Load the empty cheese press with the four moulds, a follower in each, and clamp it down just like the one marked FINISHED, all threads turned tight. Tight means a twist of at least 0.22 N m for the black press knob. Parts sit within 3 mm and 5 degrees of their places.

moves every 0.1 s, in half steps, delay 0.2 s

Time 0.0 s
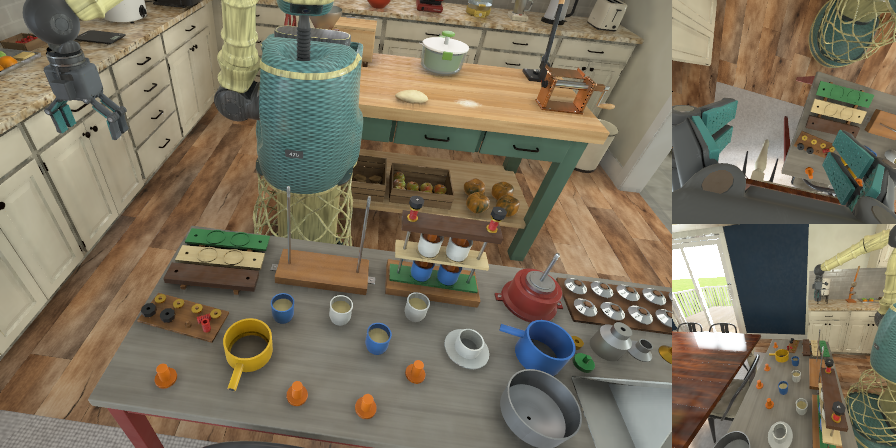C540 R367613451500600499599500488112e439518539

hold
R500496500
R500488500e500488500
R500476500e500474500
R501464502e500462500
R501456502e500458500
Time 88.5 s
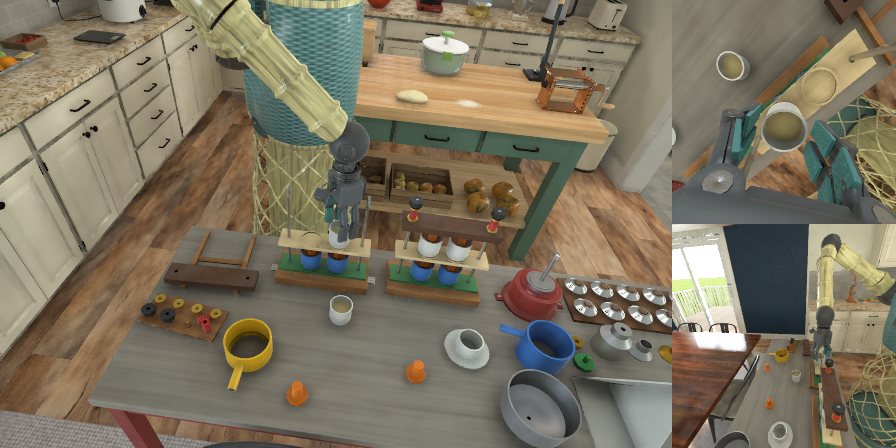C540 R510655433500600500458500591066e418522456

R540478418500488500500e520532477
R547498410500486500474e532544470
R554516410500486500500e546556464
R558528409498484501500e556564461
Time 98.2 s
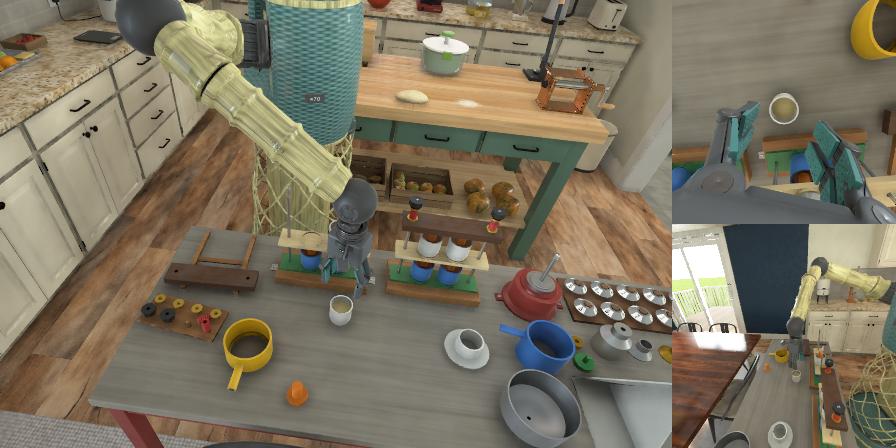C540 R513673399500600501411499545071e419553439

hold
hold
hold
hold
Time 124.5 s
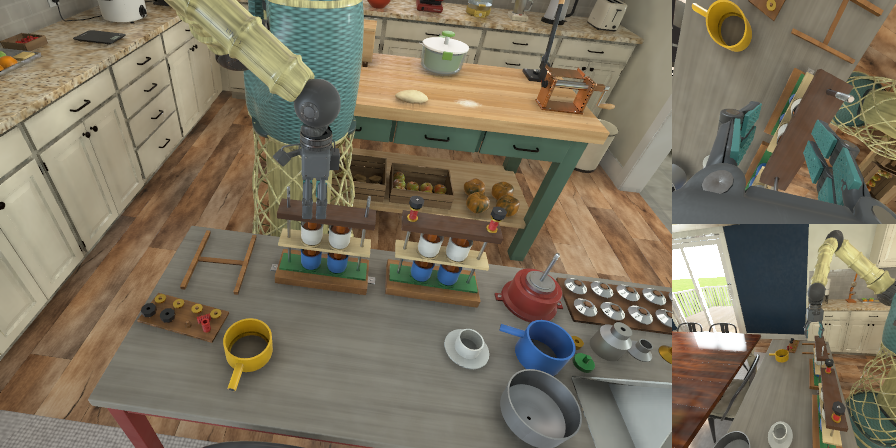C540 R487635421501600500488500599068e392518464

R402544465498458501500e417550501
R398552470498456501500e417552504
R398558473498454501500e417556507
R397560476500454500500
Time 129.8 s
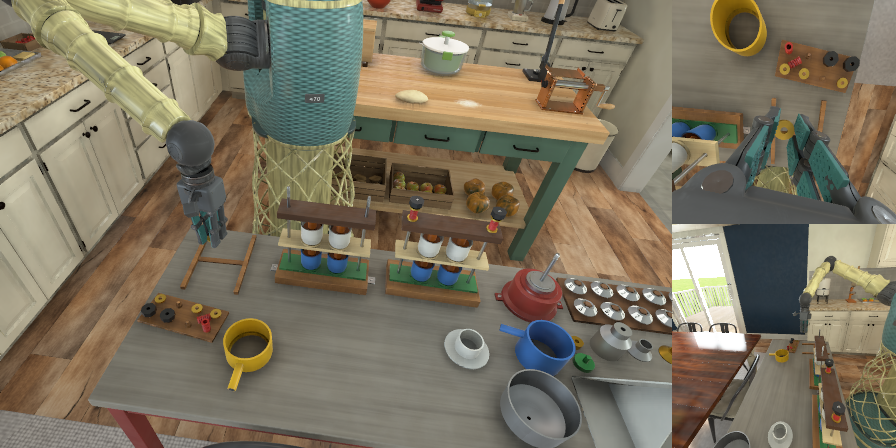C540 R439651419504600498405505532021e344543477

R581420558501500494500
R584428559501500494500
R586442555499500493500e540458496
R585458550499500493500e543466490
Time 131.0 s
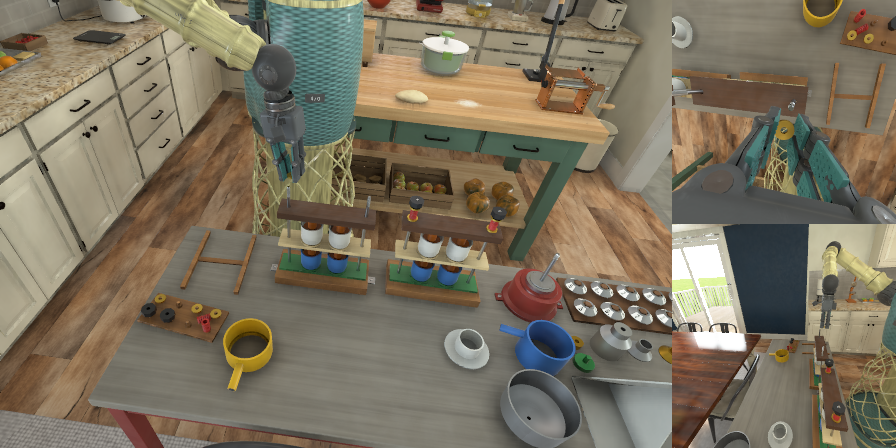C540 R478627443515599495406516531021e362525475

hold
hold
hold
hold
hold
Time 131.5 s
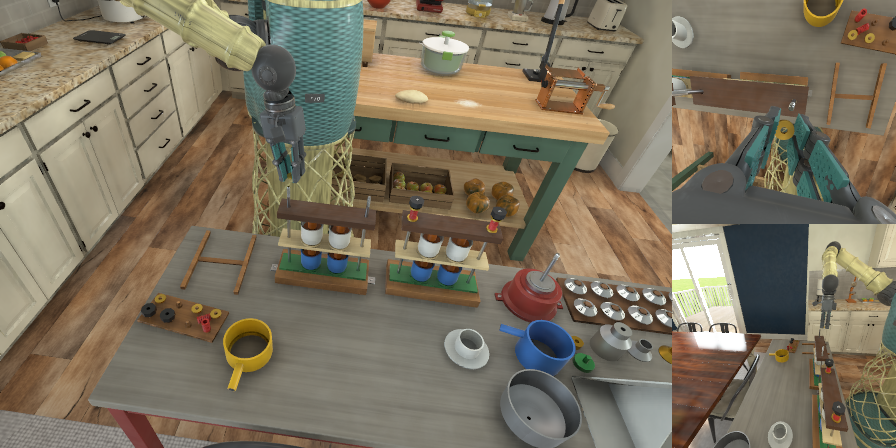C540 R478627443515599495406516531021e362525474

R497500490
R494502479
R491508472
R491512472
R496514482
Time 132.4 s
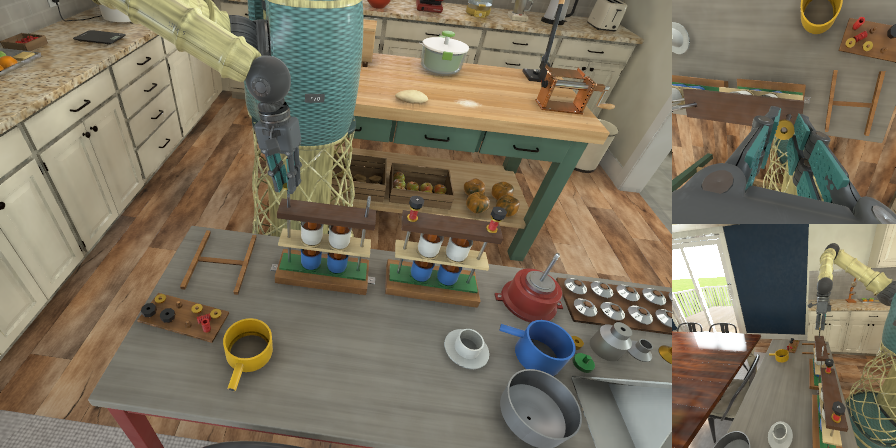C540 R477631437515599495406515531021e362527473

R497524500
R497526502
R497526502e505510491
R500526500502500509500e522504483
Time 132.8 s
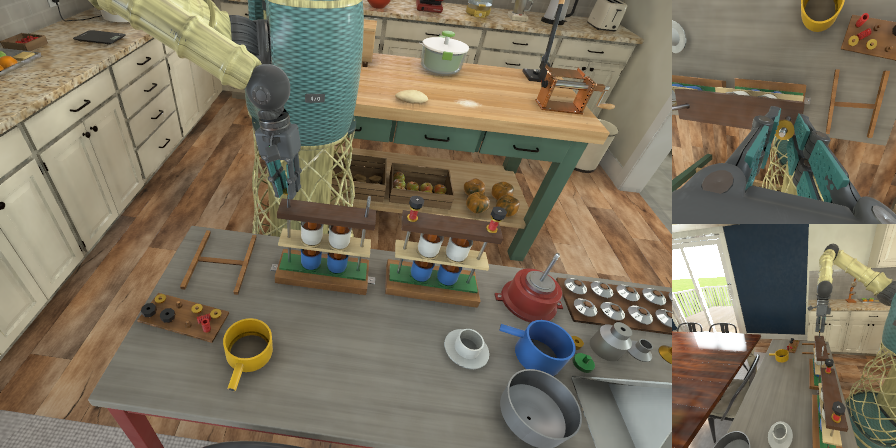C540 R476636437515599495406516531021e363528471

R502526499505500516500
R504526499506500521500
R504524499506500521500
R503520500504500512500
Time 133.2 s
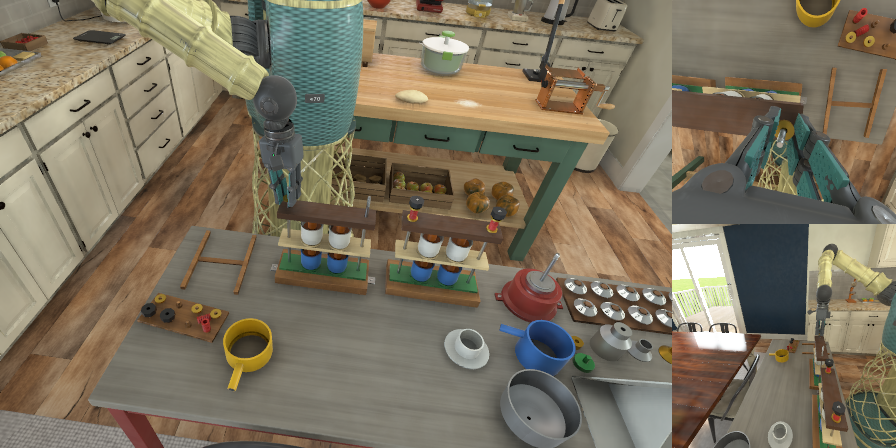C540 R477640437508600497405508531021e368528468

R501516502501500504512
hold
R500502500500500500500
hold
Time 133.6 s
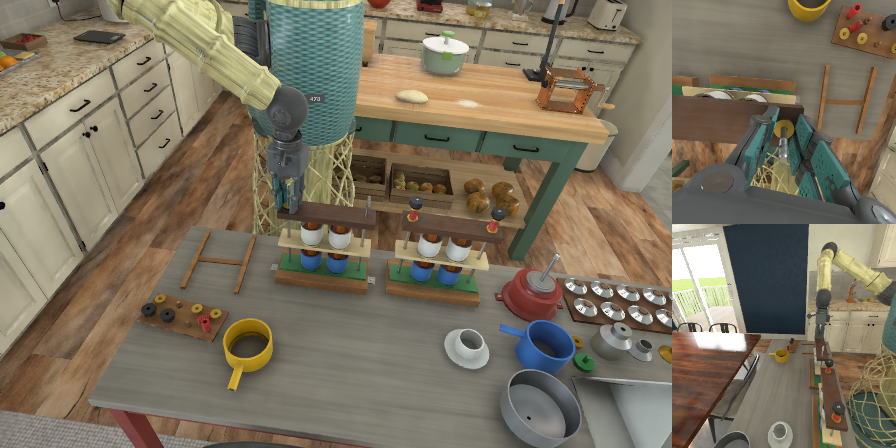C540 R477645437500600499405500531033e376527464

hold
hold
hold
R500484500
R500466500
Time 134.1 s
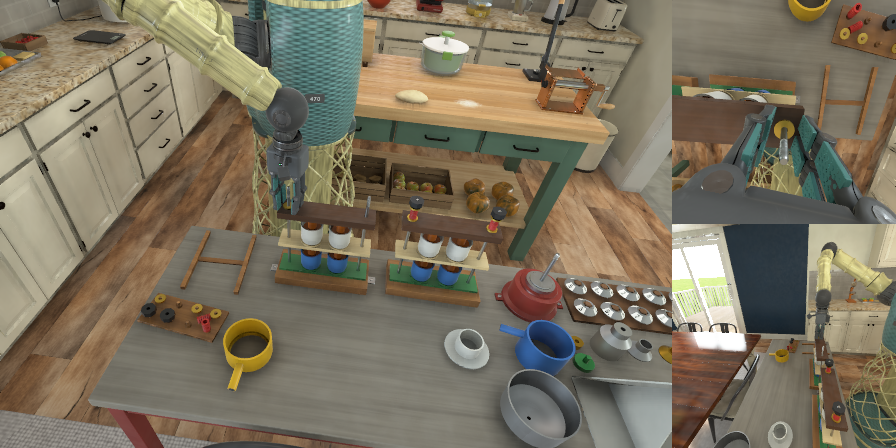C540 R477645437500600499405500531033e376527464

R501440502e483482521
R500424500e478480527
R493424491e477482528
R483440478
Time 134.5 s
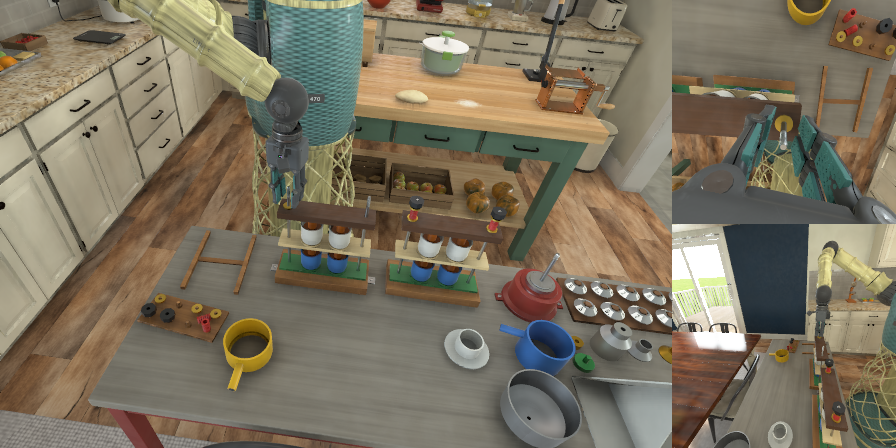C540 R477635437500600499405500531033e373523468

R467480457
R453522440501500502491
R444556432
R443570428500500500500e471552479
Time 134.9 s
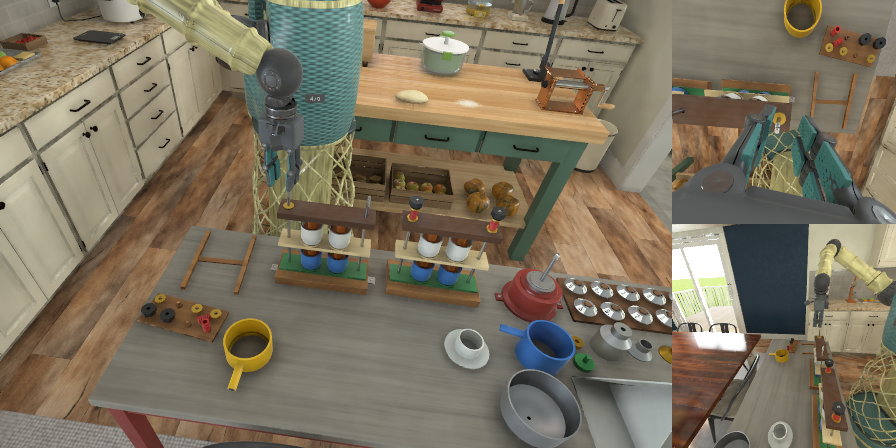C540 R472626431500600499405500531033e368525471

R442578429e474558477
R443582430e480554478
R443584430e484552477
R445584429e489552476
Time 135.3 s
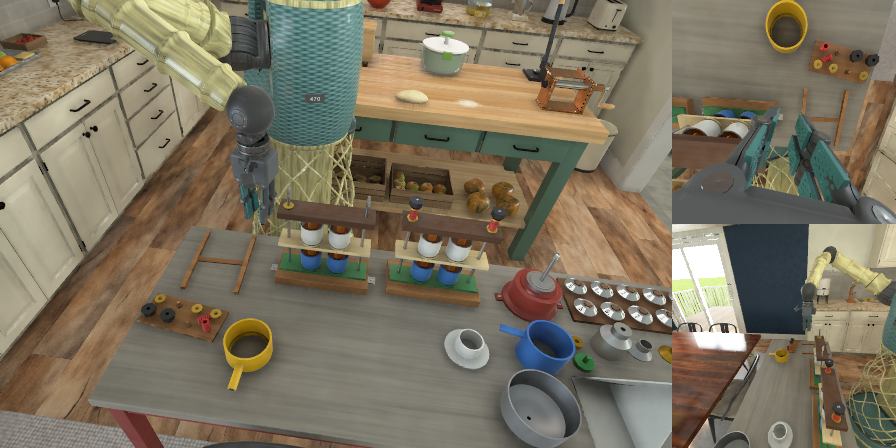C540 R459641415500600500405500531024e362536466

R443586430e492552476
R443586430e494554477
R446582431e497554477
R447578435e498552478
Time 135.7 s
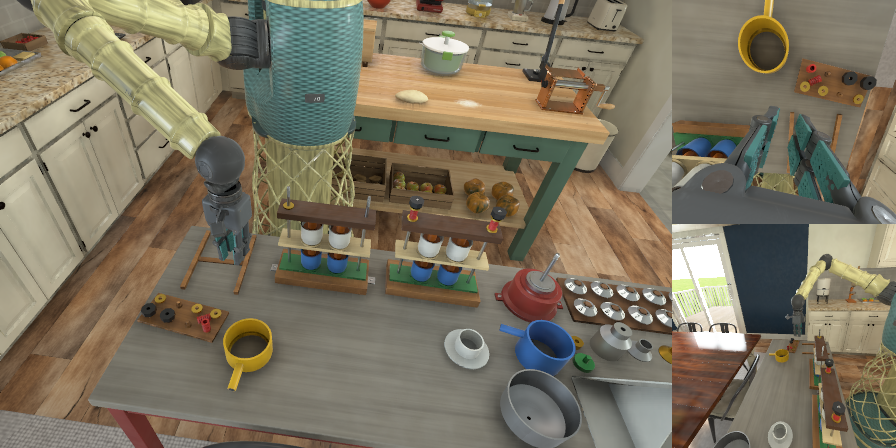C540 R449657402500600501405500531024e361545462

R455568446
R465554459
R478536472
R489520483
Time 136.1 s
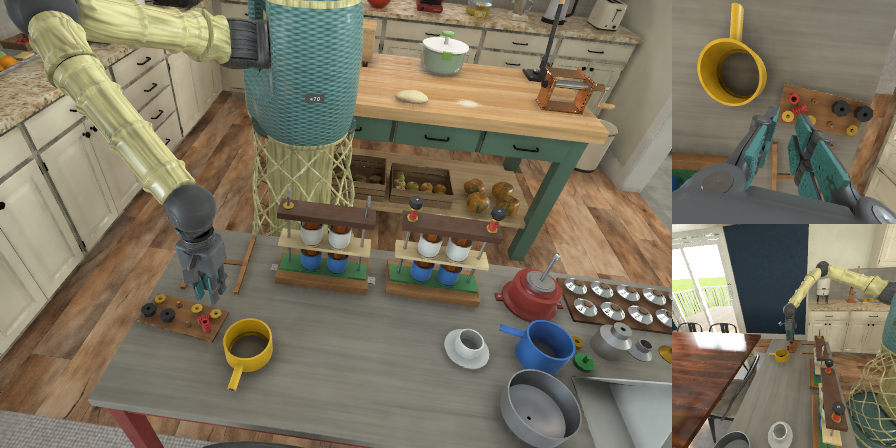C540 R436675387500600501405500531024e360557457

R497508492
R499502498
hold
hold
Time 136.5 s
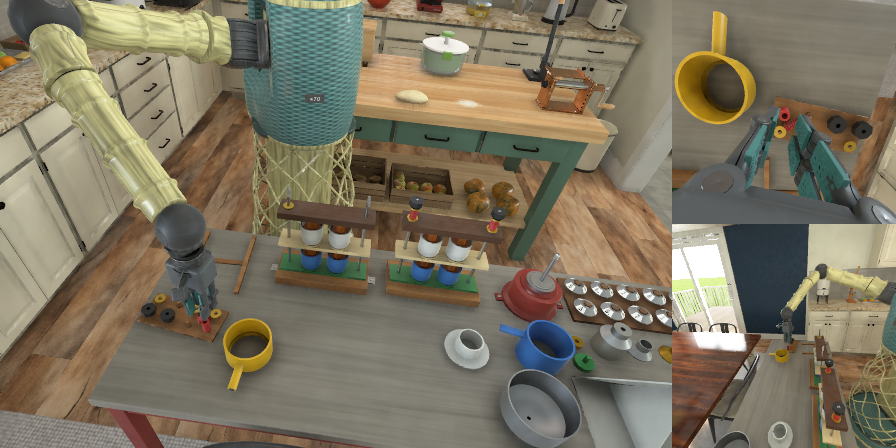C540 R434679384500600500405500531024e361559456

hold
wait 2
R503512500
R502526499
R500542500
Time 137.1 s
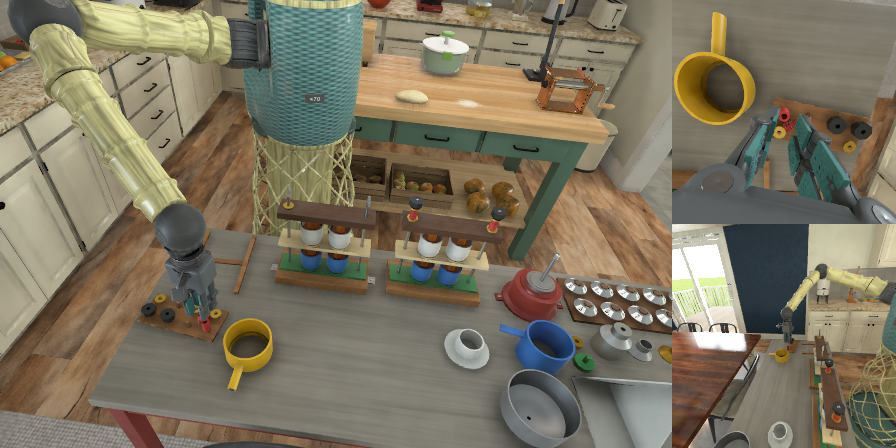C540 R434679384500600500405500531024e361559456

R500548500e506528488
R501544502
R500532500
R501522502
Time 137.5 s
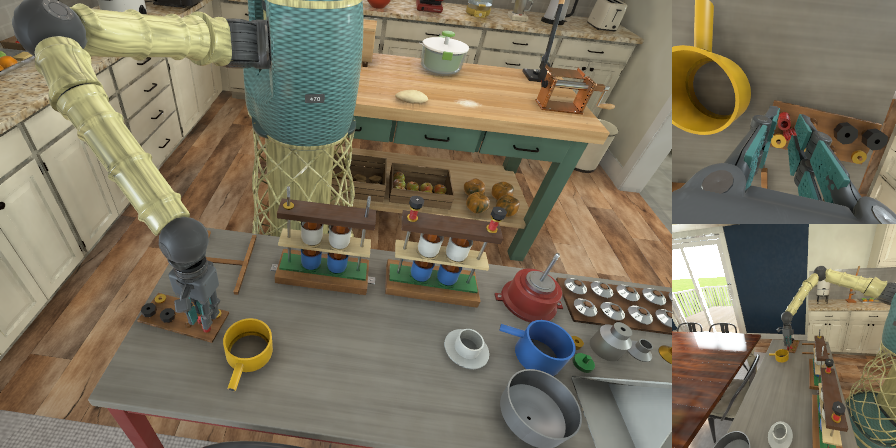C540 R434689384500600500405500531024e363564453

R501516502
R501508502
hold
R500500500
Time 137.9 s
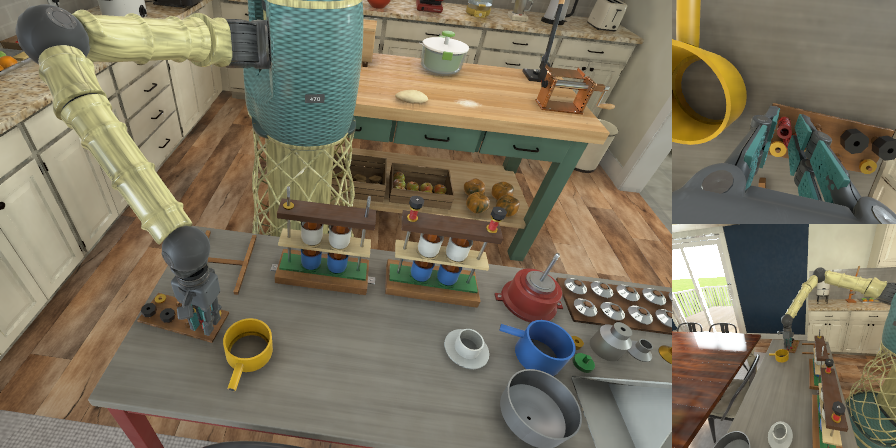C540 R434693384500600500405500531024e364566452

R500500500500500500485
hold
hold
hold
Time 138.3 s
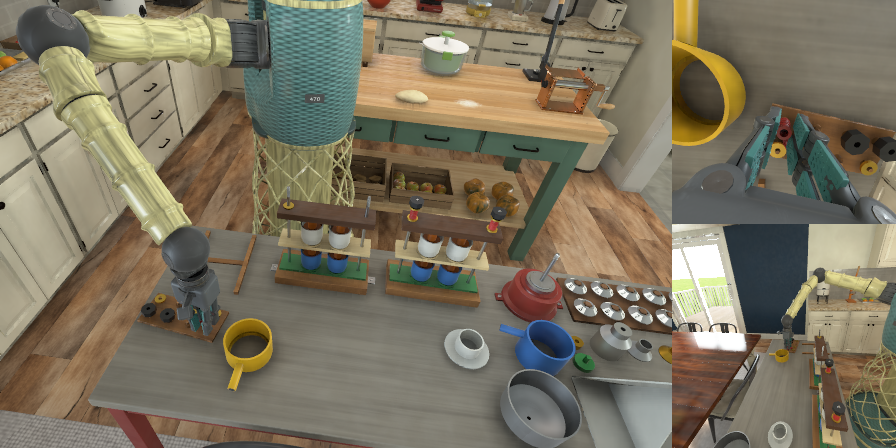C540 R434694384500600500405500531013e364566452

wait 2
R503484500
R504466502
R507438509e485472517
R512416519e478462524
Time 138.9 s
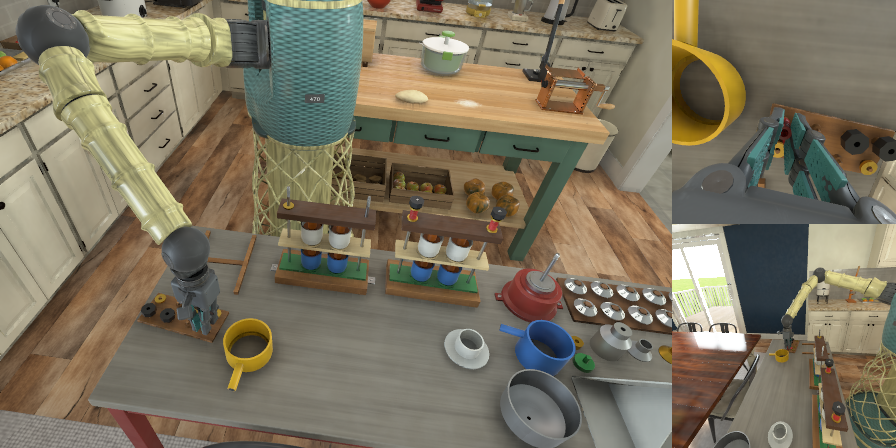C540 R434693384500600500405500531012e364565452

R523402533
R537402547502500499500
R544404557
R547408563e491450530
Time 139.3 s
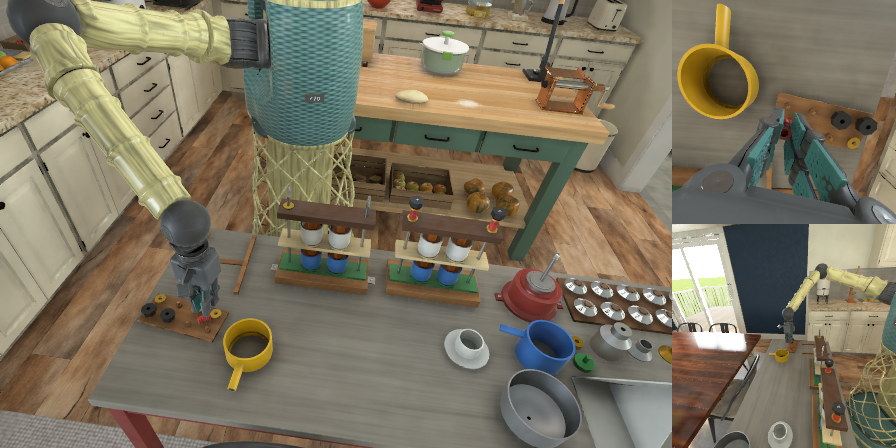C540 R437674389500600499405501531012e360554459

R547410567e492454529
R549414569e497452528
R550414567502500499500e501450527
R553414568e503450526
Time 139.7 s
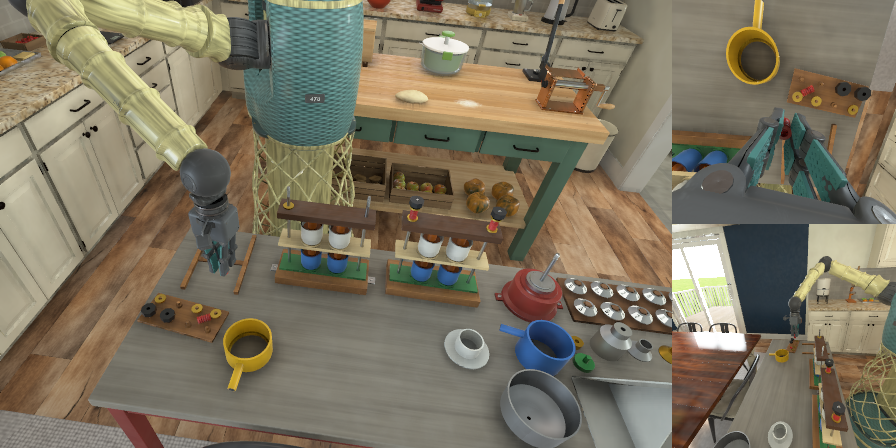C540 R447654402501600499405501531012e358543465

R551414569e505452526
R550416570e508452527
R553420571502500499500e513452526
R558426574e517452522
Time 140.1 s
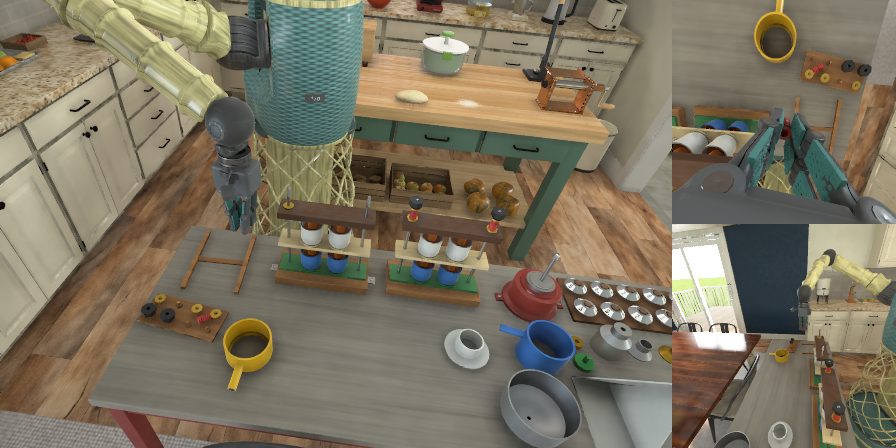C540 R457636417501600499405502531012e359532471

R562442579502500499500e525458516
R563460578e532462508
R559482566500500497500e536470500
R549500553e531480494
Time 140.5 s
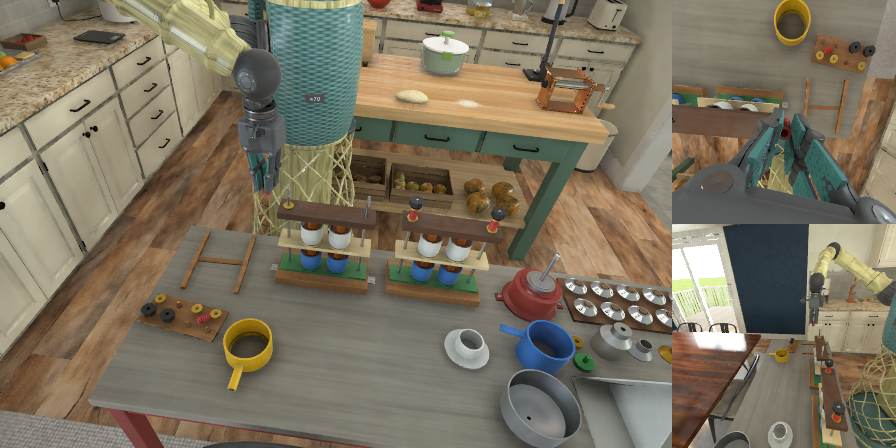C540 R468623430502600499405502531012e362524475

R534508537
R519506521
R507504509
hold
